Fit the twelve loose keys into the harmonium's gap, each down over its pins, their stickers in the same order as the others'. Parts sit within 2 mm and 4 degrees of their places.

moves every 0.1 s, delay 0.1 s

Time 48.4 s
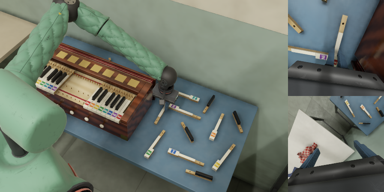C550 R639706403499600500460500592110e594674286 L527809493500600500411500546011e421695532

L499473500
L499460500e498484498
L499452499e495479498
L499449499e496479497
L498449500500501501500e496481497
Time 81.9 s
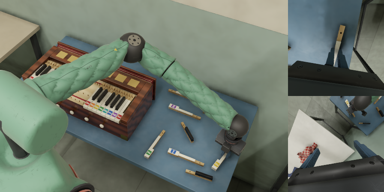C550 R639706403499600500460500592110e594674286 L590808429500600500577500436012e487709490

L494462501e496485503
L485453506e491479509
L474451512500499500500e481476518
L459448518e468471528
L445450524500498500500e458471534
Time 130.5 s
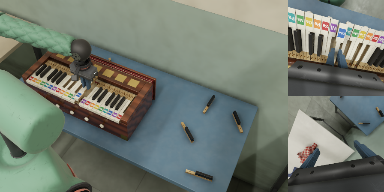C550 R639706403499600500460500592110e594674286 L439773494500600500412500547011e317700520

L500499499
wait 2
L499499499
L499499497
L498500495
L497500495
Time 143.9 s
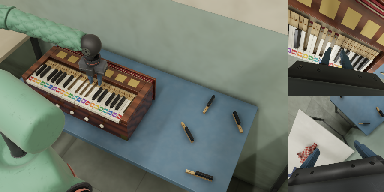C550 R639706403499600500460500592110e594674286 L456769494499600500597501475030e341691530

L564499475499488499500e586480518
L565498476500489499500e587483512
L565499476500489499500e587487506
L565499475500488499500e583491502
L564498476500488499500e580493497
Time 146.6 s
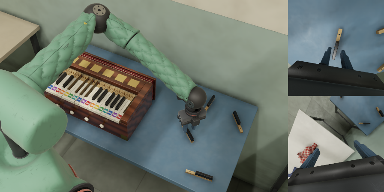C550 R639706403499600500460500592110e594674286 L553802458500600500594500535030e453698518

hold
L498504500
L498509499
L499510499
L499507500
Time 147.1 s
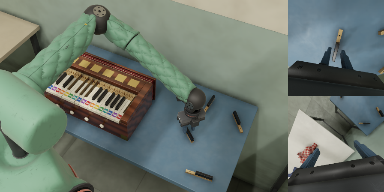C550 R639706403499600500460500592110e594674286 L553806458500600500594500535030e453700518

L499504500
L499502500500501499470
hold
L498499500500500500500
hold
hold
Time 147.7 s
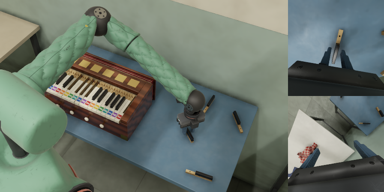C550 R639706403499600500460500592110e594674286 L553808458500600500594500534030e453701518

hold
hold
hold
L499498500
L499494500
L499487500
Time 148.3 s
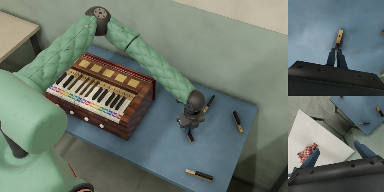C550 R639706403499600500460500592110e594674286 L553807458500600500594500534009e453701518

L498474500e500490499
L494460501500501500500e496481500
L484452505500503500500e485477505
L472450510500505500500e472477511
L456450516500508500500e456477517
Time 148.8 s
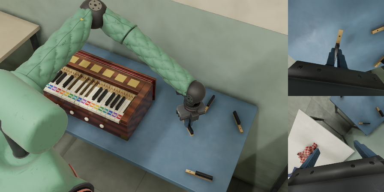C550 R639706403499600500460500592110e594674286 L548790460500600500595500532009e444689522

L443450521500510500500e444477519
L436455523499511501500e436480519
L433463524499512501500e432487517
L432476524500513501500e432497515
L431489524500513501500e431505513
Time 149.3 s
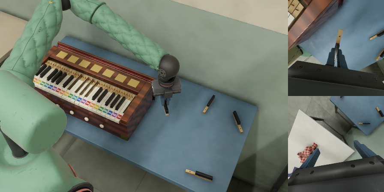C550 R639706403499600500460500592110e594674286 L517767471501600500599499512009e406678532

L433497524500512501500e431511510
L433500524500512501500e429513506
L433500524500512501500e426514502
L433499524500512501500e425516497
L432500524500513501500e423519492
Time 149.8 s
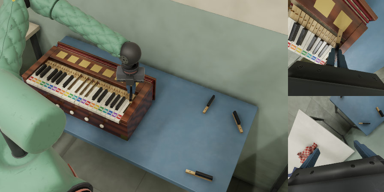C550 R639706403499600500460500592110e594674286 L482765484501600500599499490009e364684534

L433500524500513501500e422524487
L433500524500512501500e422526481
L434501523500512501500e423530476
L434500523500512500500e424533469
L437499523501511500500e432533465
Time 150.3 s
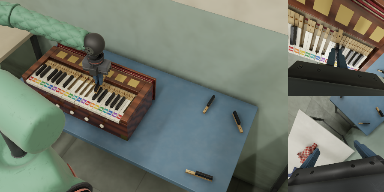C550 R639706403499600500460500592110e594674286 L447766496500600499594499467009e320699521

L444499520501510501500
L455500515500509501500
L472500510500505501500
L487500505500502501500
L496504501
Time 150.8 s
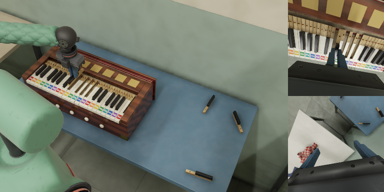C550 R639706403500600500460500592110e594674286 L424766505500600500589500454009e298711507

L499509500
L499510499
L499507499
L499504499
hold
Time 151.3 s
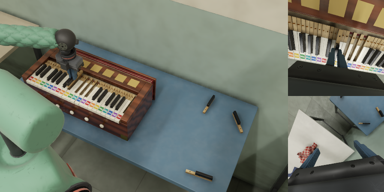C550 R639706403499600500460500592110e594674286 L423770505500600500588500453009e297712507

hold
hold
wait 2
L500498498
hold
L500498498
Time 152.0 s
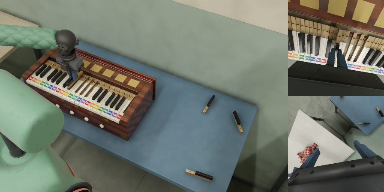C550 R639706403499600500460500592110e594674286 L423770505500600500588500453009e297712507

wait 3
L500499500
L500500501
L500502501
L500503499
L500504499
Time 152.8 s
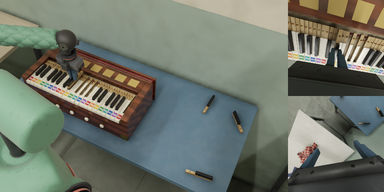C550 R639706403499600500460500592110e594674286 L424771505500600500588500453009e298711507

L499504499
L499504499
L499503498
L500503498
L500504499
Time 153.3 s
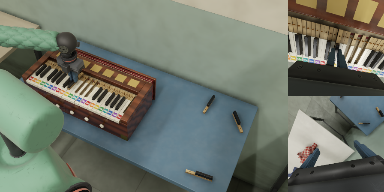C550 R639706403499600500460500592110e594674286 L424774505500600500588500453009e298712507

L500504499
L499503499
L499501499
hold
L500499499
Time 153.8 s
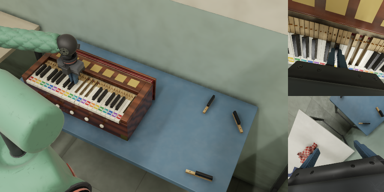C550 R639706403499600500460500592110e594674286 L424776505500600500588500453009e298712507

hold
L500499500500500500510
L499498500500500500505
L499498499
hold
hold
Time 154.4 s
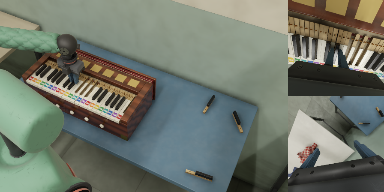C550 R639706403499600500460500592110e594674286 L424776505500600500588500453014e298712507

L500493499
L500487499
L500482499
L502481499500498500516
L511486499500493500500
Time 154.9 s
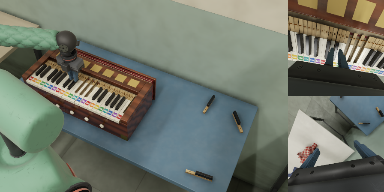C550 R639706403499600500460500592110e594674286 L424770505500600500589500454014e298711508

L523494499500487500500
L541499499501478500500e548473533
L557499498501469500500
L568497498500463500500
L570498497500462500500
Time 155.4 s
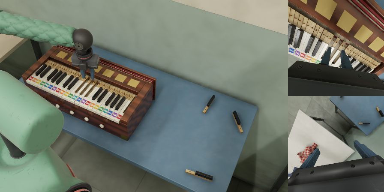C550 R639706403499600500460500592110e594674287 L448769505500600500600500498030e325698524

L570499497500461499500
L570498497500460499500e584476523
L573498497500459499500e587477518
L573498498501459499500e585482512
L573499498500459499500e585488506
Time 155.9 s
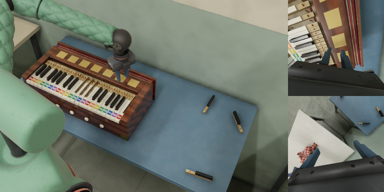C550 R639706403499600500460500592110e594674286 L486769504499600500575500566030e367685534

L574499498500459499500e583491502
L572499499500460499500e578495498
L571498499500460499500e578496493
L571499499500459499500e577498489
L572498499501459499500e577501485
